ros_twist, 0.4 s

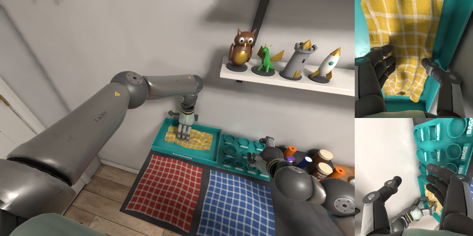R 559 -171 151, 82 8 -57, -58 12 -81, 49, tips 0 -34 145, 23 33 147, 0 33 147, -23 33 147. L 671 150 24, -1 1 -100, 100 1 -1, 53, tips 0 24 145, 23 -50 147, 0 -47 147, -23 -46 147. Base. Camera 133 24 651, 69 22 -69, 31 -95 0

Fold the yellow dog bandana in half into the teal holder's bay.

right_twist: {linear: {x: 0.001, y: 0.000, z: -0.001}, angular: {x: 0.00, y: 0.00, z: 0.00}}
right_gripper: {position: 0.049}
right_thumb: {thumb_x: 0.000, thumb_y: 0.000, thumb_z: 0.000}
right_index: {index_x: 0.000, index_y: 0.000, index_z: 0.000}
right_middle: {middle_x: 0.000, middle_y: 0.000, middle_z: 0.000}
right_ring: {ring_x: 0.000, ring_y: 0.000, ring_z: 0.000}
left_twist: {linear: {x: -0.003, y: 0.000, z: 0.016}, angular: {x: -0.01, y: 0.01, z: 0.00}}
left_gripper: {position: 0.056}
left_thumb: {thumb_x: 0.000, thumb_y: 0.000, thumb_z: 0.000}
left_index: {index_x: 0.000, index_y: 0.000, index_z: 0.000}
left_middle: {middle_x: 0.000, middle_y: 0.000, middle_z: 0.000}
left_ring: {ring_x: 0.000, ring_y: 0.000, ring_z: 0.000}
cmd_vel: {linear: {x: 0.000, y: 0.000}, angular: {z: 0.000}}
